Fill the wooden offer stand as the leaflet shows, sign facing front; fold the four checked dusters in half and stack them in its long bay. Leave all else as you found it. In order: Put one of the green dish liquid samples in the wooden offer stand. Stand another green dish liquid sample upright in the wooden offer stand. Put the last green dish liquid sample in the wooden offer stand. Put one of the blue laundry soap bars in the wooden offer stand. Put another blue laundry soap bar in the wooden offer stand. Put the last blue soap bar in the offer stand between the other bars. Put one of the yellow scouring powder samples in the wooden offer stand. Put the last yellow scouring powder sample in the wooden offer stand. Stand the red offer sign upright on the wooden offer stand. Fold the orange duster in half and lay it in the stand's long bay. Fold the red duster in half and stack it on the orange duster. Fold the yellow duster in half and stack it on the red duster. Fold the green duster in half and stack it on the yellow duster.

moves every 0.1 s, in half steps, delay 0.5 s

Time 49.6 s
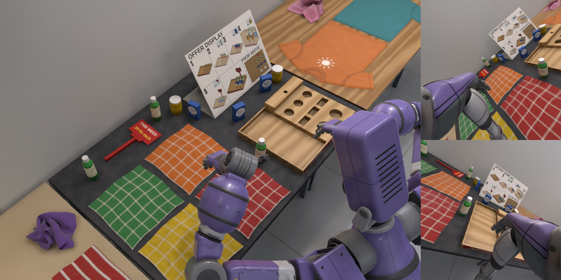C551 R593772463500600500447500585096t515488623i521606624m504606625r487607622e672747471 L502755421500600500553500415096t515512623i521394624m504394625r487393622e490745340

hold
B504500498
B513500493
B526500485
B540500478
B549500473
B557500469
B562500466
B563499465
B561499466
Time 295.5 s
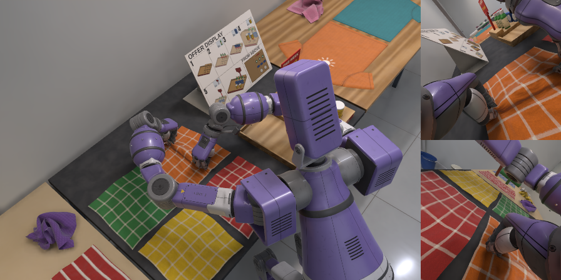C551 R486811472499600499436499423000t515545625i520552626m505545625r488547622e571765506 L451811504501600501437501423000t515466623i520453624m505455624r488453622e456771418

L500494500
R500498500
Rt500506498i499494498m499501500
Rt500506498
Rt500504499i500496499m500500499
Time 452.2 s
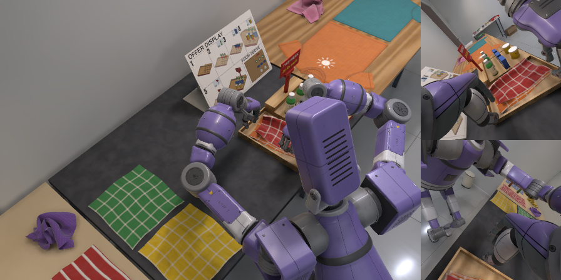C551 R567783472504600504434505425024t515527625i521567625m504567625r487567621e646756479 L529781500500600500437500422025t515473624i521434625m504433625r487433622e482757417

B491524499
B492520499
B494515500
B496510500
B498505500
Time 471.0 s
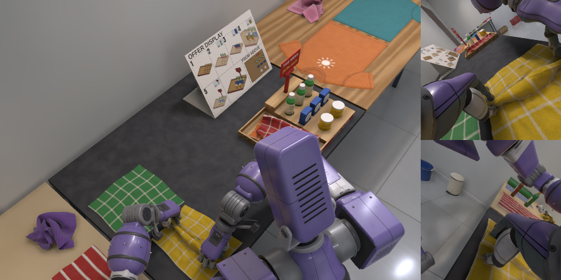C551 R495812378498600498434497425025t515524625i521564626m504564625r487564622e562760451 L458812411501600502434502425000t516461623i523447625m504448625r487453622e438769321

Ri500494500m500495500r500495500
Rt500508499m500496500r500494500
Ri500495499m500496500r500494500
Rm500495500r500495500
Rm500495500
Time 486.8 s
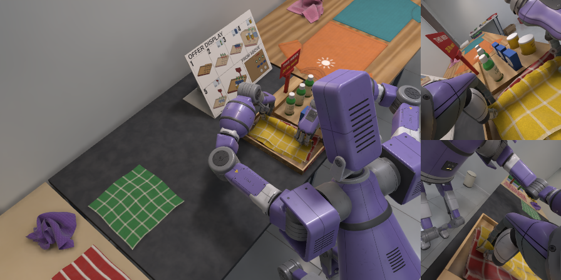C551 R585802494500600500434500425020t515529624i521563626m504565626r487563622e670765507 L547800527500600500434500425017t515468624i521437625m504436625r487437623e504769443

R500498500
L500498500
R500498500
R502496500 L502496502
R502490502 L502490502
R502484502 L502484500e500484502
R504482503 L502480500
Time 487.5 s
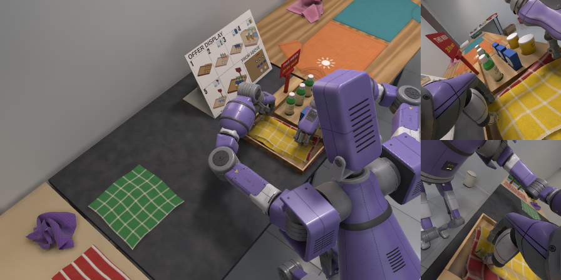C551 R585802494500600500434500425028t515525625i521568625m504568626r488569622e670765507 L547800527500600500434500425025t515473624i521433625m504433625r488433621e504769443

R504480503 L502478502
R503478505 L504478503
R501476504 L502476502
R500474500 L500476498
R498472498 L499474496
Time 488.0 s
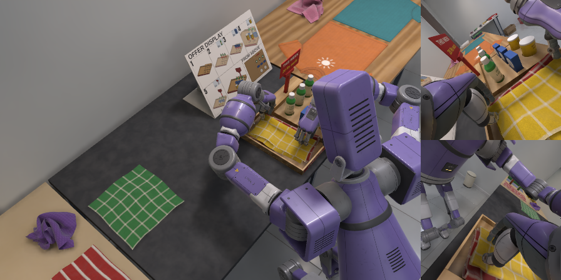C551 R585800494500600500434500425028t515525625i521568625m504568626r488569622e670764507 L547798527500600500434500425025t515473624i521433625m504433625r488433621e504768444

R496470497 L496472491
R495468497e493482503 L494470491
R495470495e491478502 L494472491
R495472495 L496474489
R496478497 L496478491
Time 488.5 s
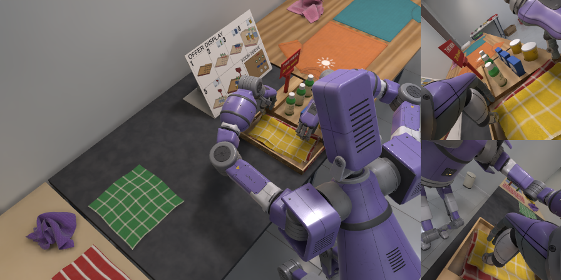C551 R586794495500600500434500425028t515525625i521568625m504568626r488569622e670762507 L547792527500600500434500425025t515473624i521433625m504433625r488433621e505764445

R498484498 L497486495
R498490498 L498492498
hold
hold
hold
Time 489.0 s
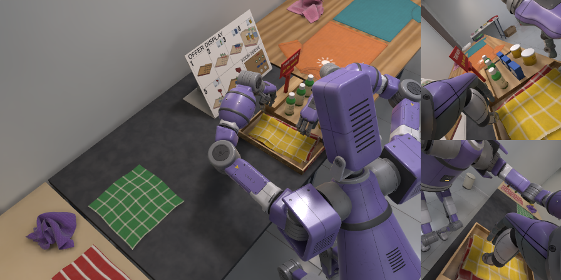C551 R585786494500600500434500425028t515525625i521568625m504568626r488569622e668757507 L546785525500600500434500425025t515473624i521433625m504433625r488433621e504761444

B500501500
B500504500
B500508500
B499512500
B499515500
B500518500
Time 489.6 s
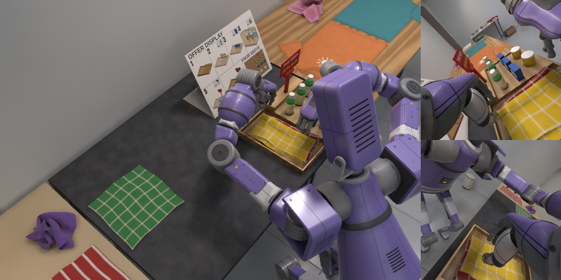C551 R584783494500600500434500425028t515525625i521568625m504568626r488569622e667756508 L546782524500600500434500425025t515473624i521433625m504433625r488433621e503760443

B500522499
B499526499
B499528500
B499530500
B499532499
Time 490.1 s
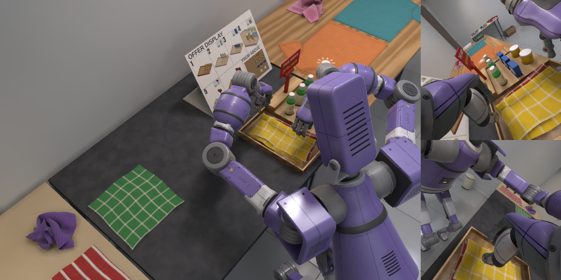C551 R580783490500600500434500425028t515525625i521568625m504568626r488569622e663757505 L541782521500600500434500425025t515473624i521433625m504433625r488433621e499760441

B499534499
R500500500 B499536500
B499537500
B499538499
B499539499
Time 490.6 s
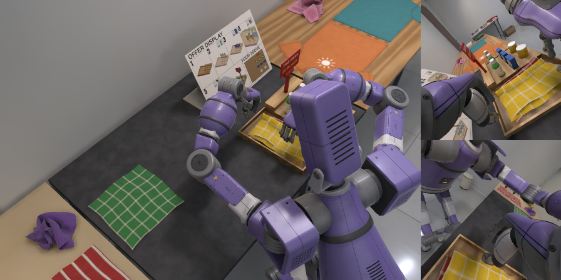C551 R568783484500600500434500425028t515525625i521568625m504568626r488569622e651757498 L530782514500600500434500425025t515473624i521433625m504433625r488433621e487760434

B499538499
B499538500
B499537500
B499536499
B499534499
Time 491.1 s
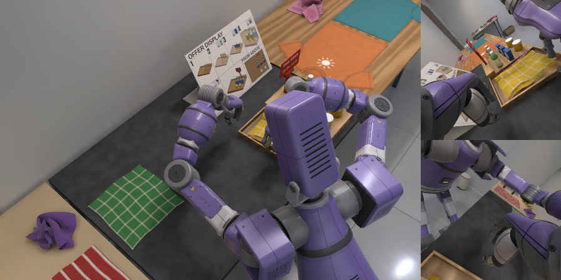C551 R550783473500600500434500425028t515525625i521568625m504568626r488569622e634757488 L511782503500600500434500425025t515473624i521433625m504433625r488433621e470760424

B499533499
B499531500
B499528500
B499525500
B500522499
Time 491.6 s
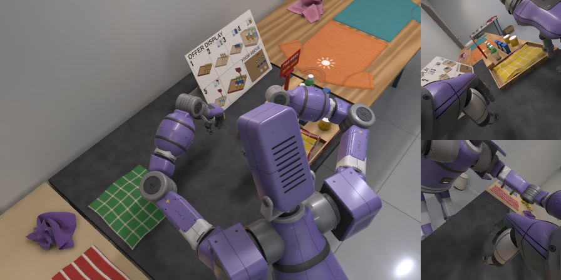C551 R532783463500600500434500425028t515525625i521568625m504568626r488569622e617757477 L494782493500600500434500425025t515473624i521433625m504433625r488433621e452760414

B500519499
B500516500
B499511500
B499508500
hold
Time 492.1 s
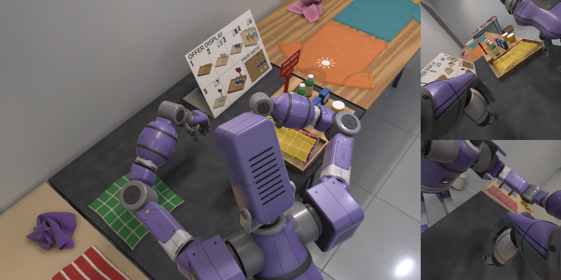C551 R520783455500600500434500425028t515525625i521568625m504568626r488569622e603757469 L482782486500600500434500425025t515473624i521433625m504433625r488433621e439760406

hold
hold
hold
hold
hold
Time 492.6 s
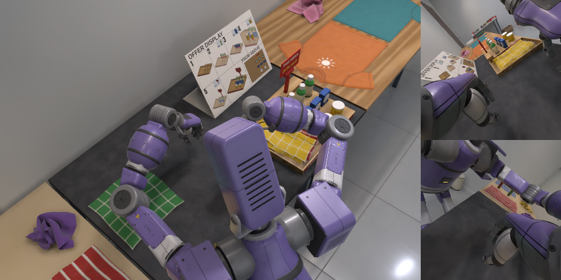C551 R513783451500600500434500425028t515525625i521568625m504568626r488569622e596757465 L475782482500600500434500425025t515473624i521433625m504433625r488433621e432760402

hold
R493502496t500498500i500502500m500502500r500502500 L493502496t500503500i500497500m500497500r500497500
R483502492t500492500i500508500m500508500r500508500 L483502492t500509500i500492500m500492500r500491500
R468504485t500487500i500513500m500513500r500513500 L468504487t500514500i500487500m500487500r500487500
R453508478i500511500m500512500r500512500 L457508483t500513500i500488500m500488500r500487500
R442510474t500493500i500507500r500507500 L443510478i500492500m500492500
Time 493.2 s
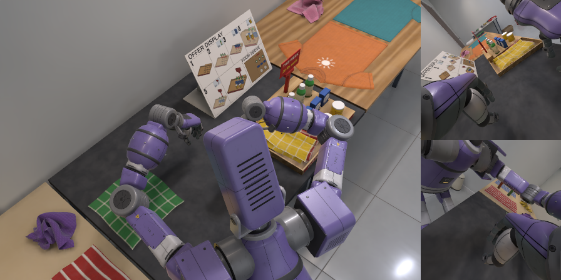C551 R513783451500600500434500425028t515525625i521568625m504568626r488569622e596757465 L475782482500600500434500425025t515473624i521433625m504433625r488433621e432760402

R435510470e442494513 L436510474
R431512469e434496511 L432512472
R431510467e431498508 L432510472
R433510470e434498505 L434510474
R431512469e432498502 L432512474500498500500
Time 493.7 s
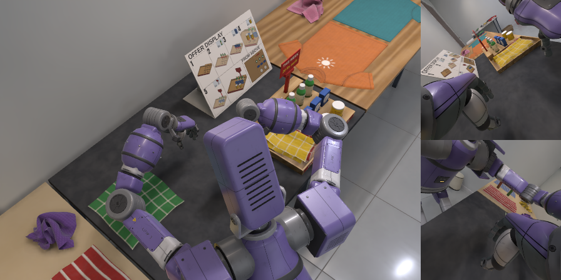C551 R507784448500600500434500425051t515514625i521580625m504580626r487580622e590757466 L469783479500600500434500425049t515485624i521421625m504421625r488421621e428761398

R429512467500498502500e433494498 L430512471
R433510468 L434510472
R435510470 L436510474
R435514470 L436516474
R437516471 L436516474
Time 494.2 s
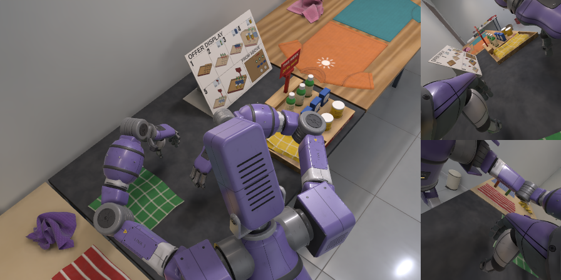C551 R489787440501600500434501425056t515512625i521582625m504583626r487583622e573756469 L451786472500600500434500425056t515488624i521418625m504418625r488417621e421764389

R441518471 L440518473e487502473
R444518474 L444522476e489502475
R444520474 L444524476500500500500e490504478
R446522477 L448524477500500498500
R446522475e450502477 L447524479
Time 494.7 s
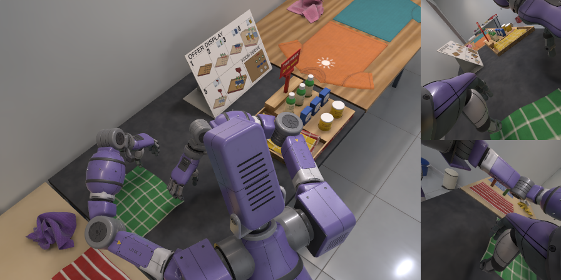C551 R472790432500600500434500425056t515512625i521582625m504583626r487583622e554756467 L434789465500600500434500425056t515488624i521418625m504418625r488417621e416766380

R448522475 L448526477
R453522478 L453524478
R461524482 L460524484
R468524485 L468526487
R479524492 L479526492
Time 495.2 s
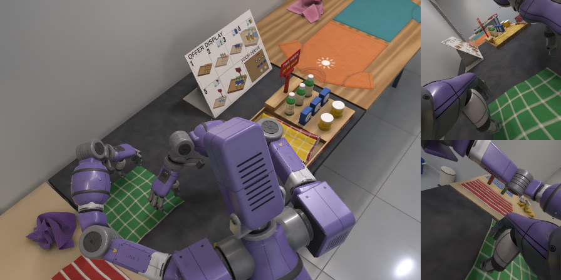C551 R454796424500600500434500425056t515512625i521582625m504583626r487583622e538758462 L417795458501600501434501425056t515488624i521418625m504418625r488417621e413768373

R489524496 L489524496
R493524496 L492524498
R495520497 L494520499
R496514499 L498514500
R498508500 L500508500
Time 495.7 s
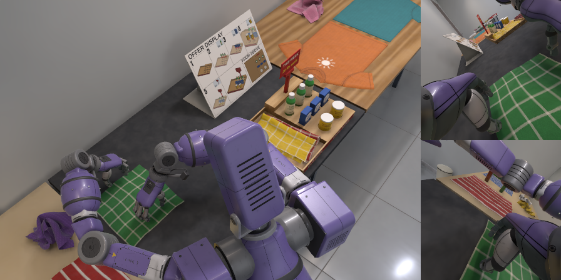C551 R442802418500600500434500425056t515512625i521582625m504583626r487583622e527760456 L405802453501600501434501425056t515488624i521418625m504418625r488417621e412770370

hold
hold
hold
R500504500 L500504500502500500500
R500508500 L500508500
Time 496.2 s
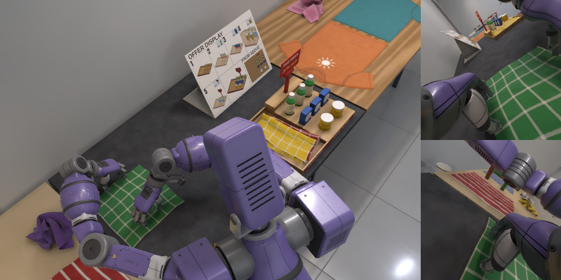C551 R440808417500600500434500425056t515512625i521582625m504583626r487583622e525763455 L403808452501600501434501425056t515488624i521418625m504418625r488417621e412773370

R500512500 L500512500500500498500
R500514500e500502500 L500514500500500498500
R500514500e500502500 L500514500
R500512500e500504500 L500512500
R500510500 L500510500
R500506500 L500508500
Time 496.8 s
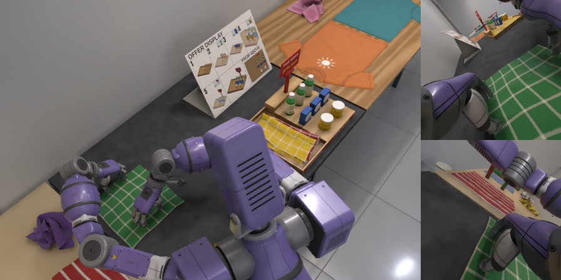C551 R440809417500600500434500425056t515512625i521582625m504583626r487583622e525764455 L403809452501600502434502425056t515488624i521418625m504418625r488417621e412773369

R500504500 L500506500
R500504500
hold
hold
R502504502t500507500i500495500m500495500r500495500 L502506502t500494500i500505500m500505500r500505500
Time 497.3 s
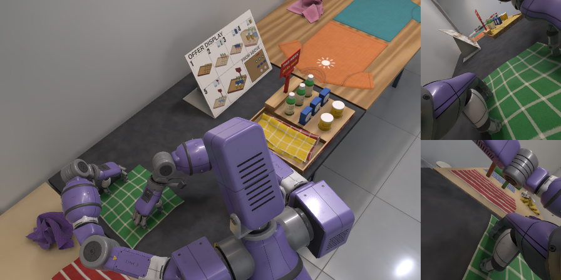C551 R440812417500600500434500425056t515512625i521582625m504583626r487583622e525765455 L403812452501600502434502425056t515488624i521418625m504418625r488417621e412775369

R503504505 L504506503
R503504507i500495500r500495500 L505506505i500505500m500505500r500505500
R505504507t500505500i500495500m500495500r500495500 L505506507502500498500t501499500i500505500m500505500r500505500
R505504507498500500500t500505500i500495500m500495500r500495500 L505504507i500505500m500505500r500505500
R505504507t500505500i500495500m500495500r500495500 L505504505t501499500i500505500m500505500r500505500
Rt500504500i500494500m500494500r500495500 L507504506i500505500m500505500r500505500
R503504505t500504500i500494500m500494500r500495500 L507504506i500505500m500505500r500504500
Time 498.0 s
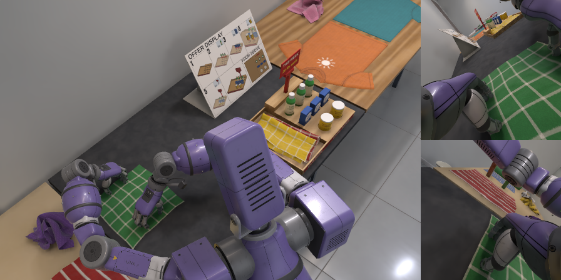C551 R440812418500600500434500425050t515514625i521579626m504580626r487579622e525766455 L403812452501600502434502425052t514489624i521422625m504422625r488421621e412775369

R505504505t500505500i500494500m500494500r500495500 L505504507t501497500i500505500m500505500r500504500
R505504505t500505500i500494500m500494500r500495500 L505504507i500505500m500505500r500504500
R505504505t500505500i500493500m500494500r500495500 L505504505i500505500m500505500r500504500
R505504505t500505500i500493500m500494500r500494500 L505504505i500505500m500505500r500504500
R505504507t500506499i500492499m500494499r500494500 L505504505i500505500m500505500r500504500
